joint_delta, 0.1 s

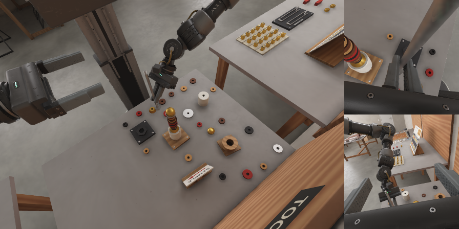R joints 98 59 -121 114 9 36 -104, 477 -146 538, -1 99 -14, 100 1 0, 110. L joints 67 27 -122 114 -4 -28 -114, 376 4 212, 17 -69 -71, -97 -23 -1, 9. Torso joints 927. Base. Camera 788 -123 756, -48 22 -85, 57 81 -11

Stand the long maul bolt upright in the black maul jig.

L424435498421544489463491 B500500500
